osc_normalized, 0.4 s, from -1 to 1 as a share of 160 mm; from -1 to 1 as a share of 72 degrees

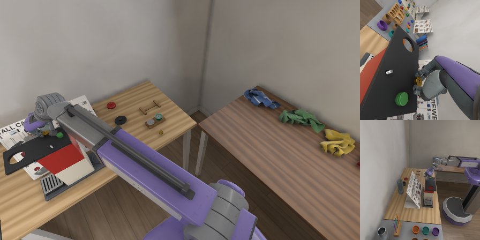R 706 363 305, 34 -3 -94, 31 95 8, 20, tips 14 31 122, 24 65 123, 6 66 123, -8 29 71, -16 30 61. Base. Camera 21 130 894, 55 -36 -75, -55 -84 0

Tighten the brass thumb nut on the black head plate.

[-0.003, 0.012, -0.007, 0.002, 0.005, -0.605, 0.89, 0.000, 0.000, 0.000, -0.005, -0.010, 0.000, 0.000, 0.000, 0.000, 0.001, -0.006, -0.021, -0.001, 0.006, -0.010, 0.000, 0.000, 0.000]
